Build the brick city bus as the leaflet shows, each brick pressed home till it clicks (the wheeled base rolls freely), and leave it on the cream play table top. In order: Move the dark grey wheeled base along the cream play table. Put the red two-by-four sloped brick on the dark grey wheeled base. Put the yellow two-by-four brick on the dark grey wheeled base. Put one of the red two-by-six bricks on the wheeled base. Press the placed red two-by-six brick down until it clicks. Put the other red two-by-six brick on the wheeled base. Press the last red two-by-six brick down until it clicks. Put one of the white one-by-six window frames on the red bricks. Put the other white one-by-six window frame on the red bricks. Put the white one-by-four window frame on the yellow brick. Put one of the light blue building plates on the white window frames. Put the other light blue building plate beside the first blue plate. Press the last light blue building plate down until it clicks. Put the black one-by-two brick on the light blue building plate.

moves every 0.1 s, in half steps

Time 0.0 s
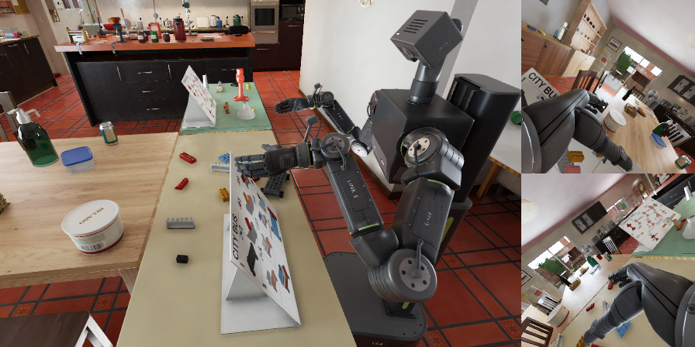C533 R527597534434517426426506567081t513490603i518589604m503590605r489590602l476588586e625642535 L494577397427523564566500575080t513510603i518411604m503411605r489410602l476412586e568609330

R502498499 L503498500
R502496499497500502500
R496484498485498507500e493502498
R487466500465496517500e486504495 L502500499
R478440501436494529500e476508491
R474414515405490540500e465512484
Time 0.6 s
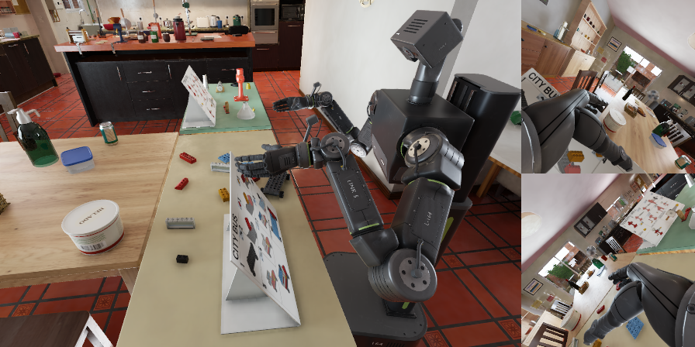C533 R525592533435499424424512564081t513490603i518589604m503590605r489590602l476588586e623643535 L494577397427523564566500575080t513510603i518411604m503411605r489410602l476412586e568609330

R472394536372486550500e453514478
R475388572343480558500e442514474
R478402613318474561500e434514470
R476436652297468564500e426512466
R467490681281464567500e419508464
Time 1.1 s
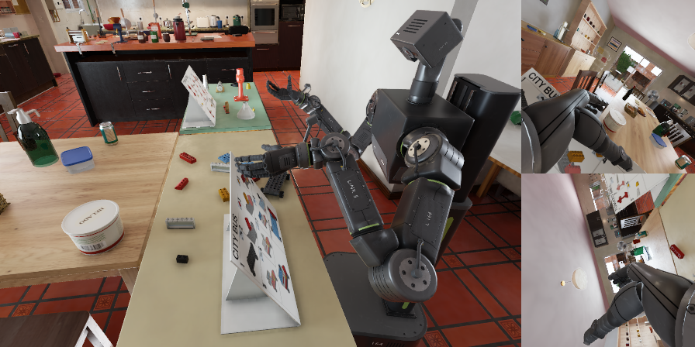C533 R520568551463411472408531523081t513490603i518589604m503590605r489590602l476588586e611645530 L494578397427523564566500575080t513510603i518411604m503411605r489410602l476412586e568609330

R452556690273462565500e415504462
R433624672272464564500e416498463
R413678630277468560500e419492466
R403710574288478552500e424486470 L503498500
R399720517305486541500e429484474
